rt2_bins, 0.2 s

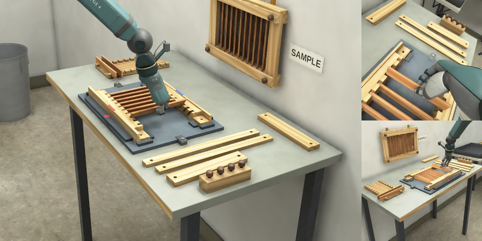R 650 -244 58, 26 51 -82, 0 -85 -53, 3, tips 15 39 124, 21 56 125, 4 56 125. Base. Camera -55 -1528 763, 46 76 -46, 86 -51 1

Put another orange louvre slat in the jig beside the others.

0 128 131 124 128 126 127 255 128 128 128 128 128 128 128 128 128 128 128 128
